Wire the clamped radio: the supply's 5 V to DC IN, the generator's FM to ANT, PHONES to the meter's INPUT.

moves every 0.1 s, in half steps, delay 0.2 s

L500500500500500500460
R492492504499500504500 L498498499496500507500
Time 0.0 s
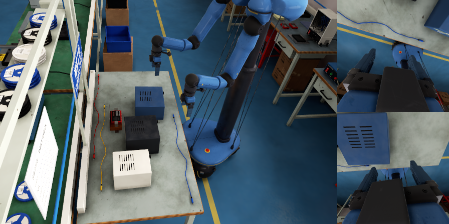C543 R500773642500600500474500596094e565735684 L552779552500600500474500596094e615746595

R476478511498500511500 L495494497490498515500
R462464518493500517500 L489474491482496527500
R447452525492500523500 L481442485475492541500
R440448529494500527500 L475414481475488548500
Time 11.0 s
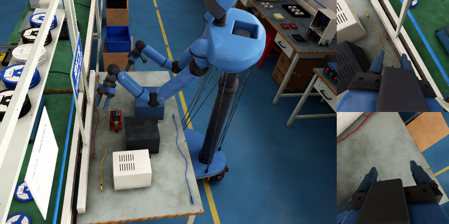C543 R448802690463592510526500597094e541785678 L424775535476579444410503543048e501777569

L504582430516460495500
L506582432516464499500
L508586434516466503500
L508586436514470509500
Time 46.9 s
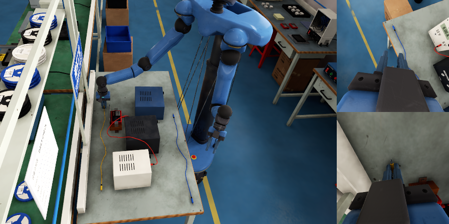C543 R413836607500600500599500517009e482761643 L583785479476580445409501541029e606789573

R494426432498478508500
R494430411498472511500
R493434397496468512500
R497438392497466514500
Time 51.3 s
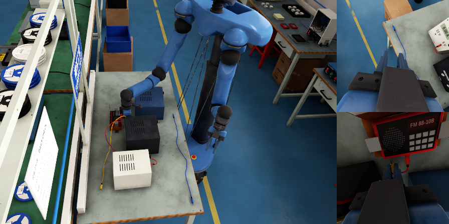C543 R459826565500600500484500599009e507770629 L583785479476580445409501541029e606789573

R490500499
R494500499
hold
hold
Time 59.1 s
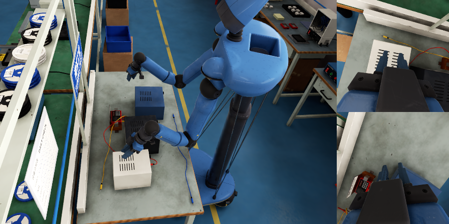C543 R458786632472592527569500572031e544772616 L467785465441580486478501598029e555789503

L484504493504488496500
L467508490508474495500
L451514485513460491500
L439520480515450489500
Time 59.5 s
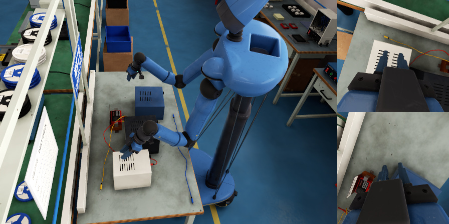C543 R458786632472592527569500572031e544772616 L464786464443581484472499596029e554788502

L435522480513446489500
L435526478511442487500
L441530478509440489500
L447536481509438491500
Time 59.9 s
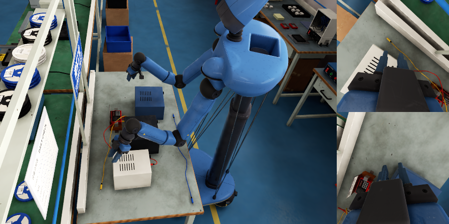C543 R457786632472592527569500572031e544772616 L451790459459587474437494578029e540784499

L457544481507438490500
L465552482505440490500
L473560482502440492500
L481564483502440494500
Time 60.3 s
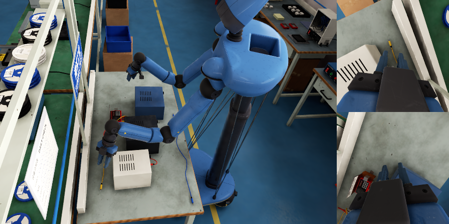C543 R457786632472592527569500572031e544772616 L440800455482592465408497540029e523776497

L489564483500446498500
L497562482498454500500
L505554482498468502500
L507542482500480502500
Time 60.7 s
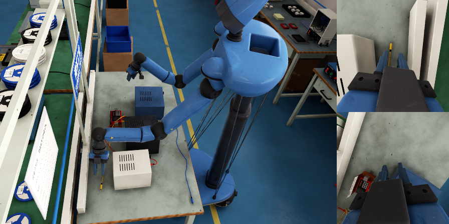C543 R457786632472592527569500572031e544772616 L436814451502592462400501497029e512767495

L507526486500490502500
L503512490
L502506494
hold
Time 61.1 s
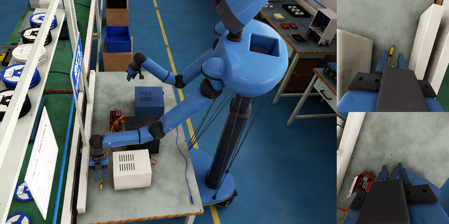C543 R457786632472592527569500572031e544772616 L437822447507592461401500483029e509764493

hold
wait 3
L502498502
hold
hold
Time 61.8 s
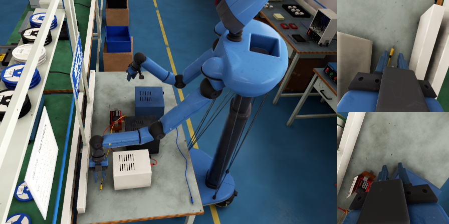C543 R457786632472592527569500572031e544772616 L437823447506592461401500484029e510764493

hold
L500504500500508500500
L502512500500514500500
L504528500500516500500
L502538498500514500500
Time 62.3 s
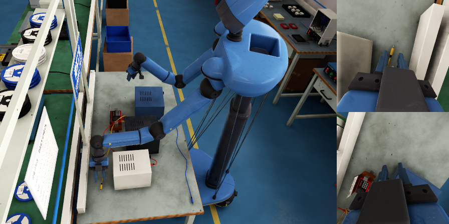C543 R457786632472592527569500572031e544772616 L437823447505592461401500486029e510765493

L502538496500508500500
L502534494
L500526494
L498516496
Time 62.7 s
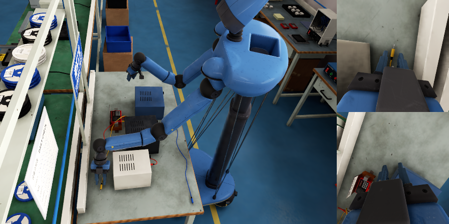C543 R457786632472592527569500572031e544772616 L438830447502592461400500496029e512766493

L500510498
hold
hold
hold
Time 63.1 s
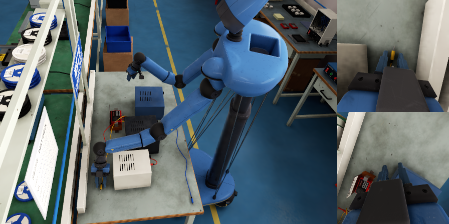C543 R457786632472592527569500572031e544772616 L437835446502592461400500496029e511765492

L500500500500500500470
hold
L500500500
hold
hold
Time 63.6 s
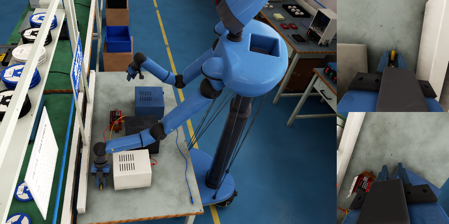C543 R457786632472592527569500572031e544772616 L437835446502592461400500496018e511765492

hold
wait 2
L502478500
L500454502500502500500
L490430503500504498500
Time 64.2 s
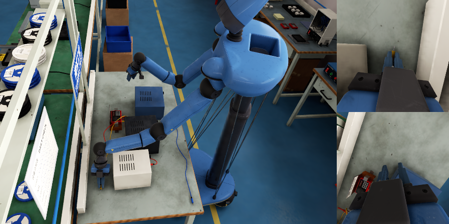C543 R457786632472592527569500572031e544772616 L437835446502592461400500496008e511765492

L482408505498506494500
L479392511496514496500
L481384517494522498500
L485380523492528501500
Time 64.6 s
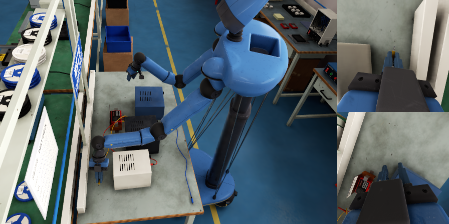C543 R458786632472592527569500572031e544772616 L435820446502592461400502499008e511765493

L488380525490534503500
L494386526488536505500
L494394526486536507500
L495408524488532505500
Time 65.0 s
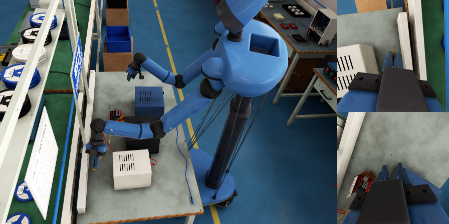C543 R457786632472592527569500572031e544772616 L432794451492589456402501520008e510765496

L497424520490526503500
L497444514492520503500
L498462508494514504500
L498480504
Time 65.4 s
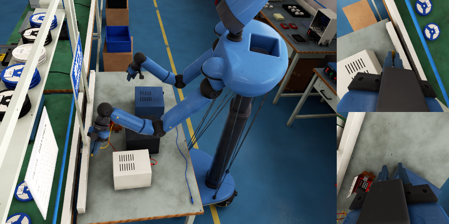C543 R457786632472592527569500572031e544772616 L431773457477584452410500543008e511766499

hold
L500500500500500500500
hold
R500498500 L502498500
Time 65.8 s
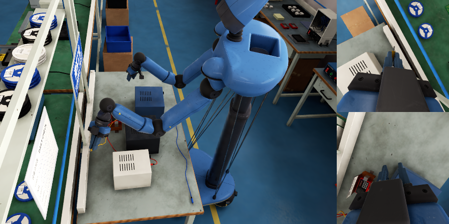C543 R457786632472592527569500572031e544772616 L430768458472583451413500549008e510766499

R500490500e500490500 L502490500e500490500
R502474500e500474500 L500474500e500474500
R502458500e500462500 L500458500e498460500
R502452500e498458500 L502452500e498456500
R502452500e498458500 L502452500e498458500
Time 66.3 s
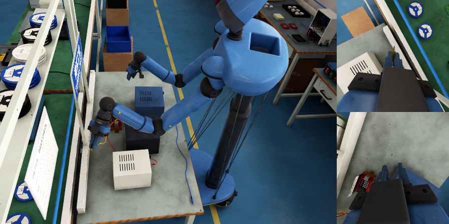C543 R457783632472592527569500572031e543769616 L430765458472583451413500549008e510763499

R500460500e500460500 L502460500e500460500
R500474500e504466500 L500474500e506468500
hold
hold
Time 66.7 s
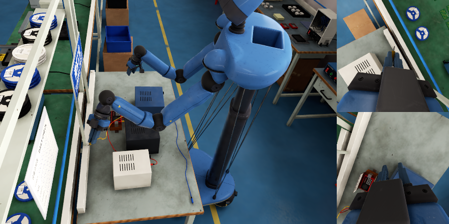C543 R457773632472592527569500572031e543759616 L430755458472583451413500549008e510754499

hold
hold
hold
hold
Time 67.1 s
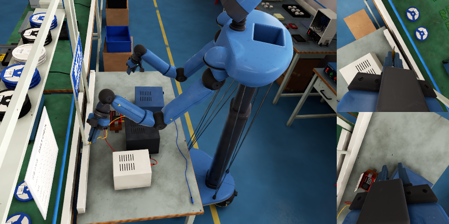C543 R458772632472592527569500572031e544758616 L430754458472583451413500549008e510752499

hold
hold
hold
hold
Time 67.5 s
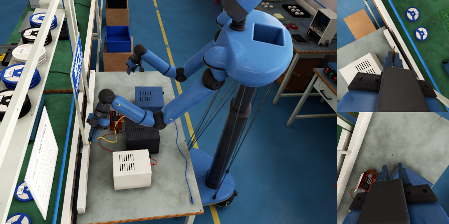C543 R458772632472592527569500572031e544758616 L430754458472583451413500549008e510752499

hold
hold
hold
hold
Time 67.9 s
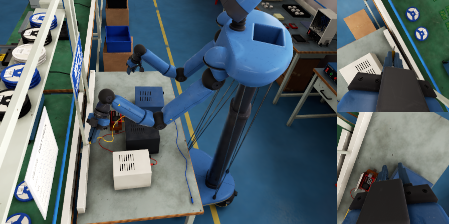C543 R457772632472592527569500572031e544757616 L430754458472583451413500549008e510752499

B500498501
B500493504
B499485510
B499475516
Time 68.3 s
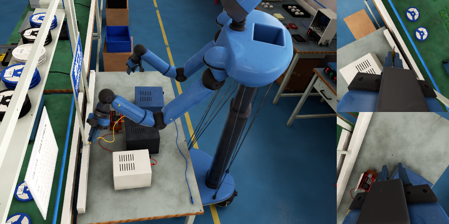C543 R457772632472592527569500572031e544757616 L430754458472583451413500549008e510752499

B499465522
B500457527
B500450531
B500445535
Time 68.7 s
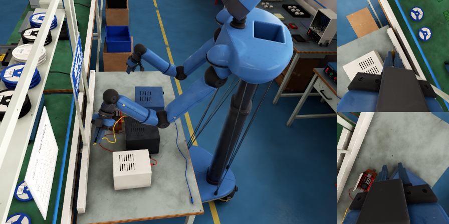C543 R457772634471592526566500575031e544757623 L438754459475583450411500545008e516752505

B500441538
B500439540
B500438541
B500438541
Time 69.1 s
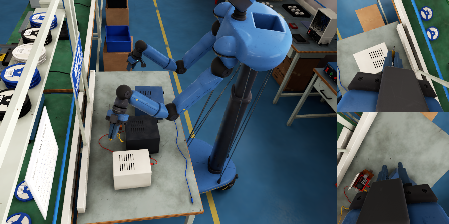C543 R456772642468592522557500582031e543757640 L456754466480583447406500535008e528752519

B500438540
B500441538
B500446535
B500452532
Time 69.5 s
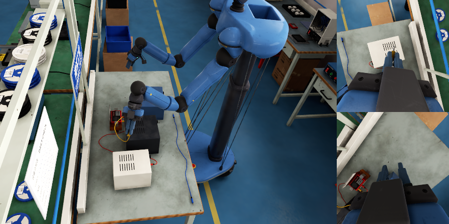C543 R453772650465592518547500589031e540757658 L476754475487583445403500523008e540752537

B500458527
B500466522
B499475517
B499485511
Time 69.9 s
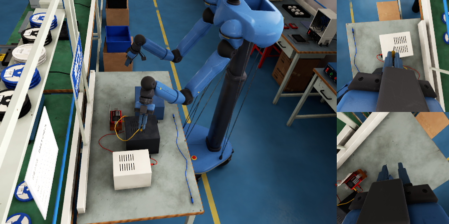C543 R450772656464592514537501593031e536757673 L490753485493582444401500513008e548752553

B500494504
hold
hold
hold
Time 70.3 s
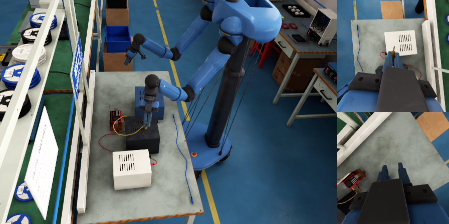C543 R449772658463592513534501594031e534757678 L495753488495582444400500509008e551752558

hold
hold
hold
hold
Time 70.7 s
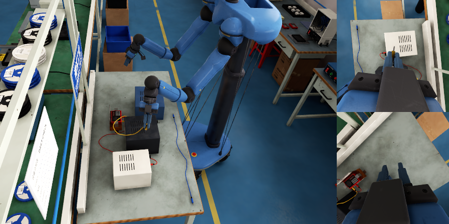C543 R448772657463592513534500594031e534757677 L494754487495583444400500509008e551752558

hold
hold
L493502526498504499500
L486502556498508499500
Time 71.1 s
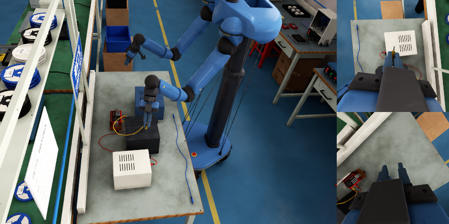C543 R449772658463592513534500594031e534757678 L494754488495583444400500509008e551752558

L482504586496512498500
L479506604496516498500
L476508614495518497500
L479508618495520497500
